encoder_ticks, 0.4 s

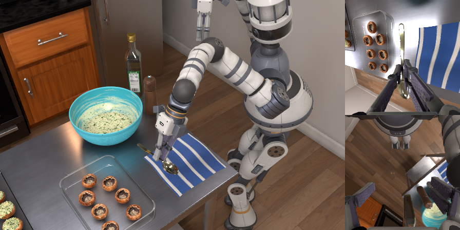R joints 165 -6 71 48 -25 -115 58, 279 30 294, 0 0 -100, 0 100 0, 120. L joints 138 -16 -84 97 70 -70 53, 386 500 115, 30 31 -90, -63 -64 -43, 6. Torso joints 430. Camera 260 1241 961, 8 -74 -67, -99 -11 0
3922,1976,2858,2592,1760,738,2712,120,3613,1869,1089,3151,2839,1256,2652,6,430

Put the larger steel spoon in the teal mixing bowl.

3922,1977,2858,2592,1760,738,2712,120,3615,1861,1117,2882,2758,1080,2879,0,430
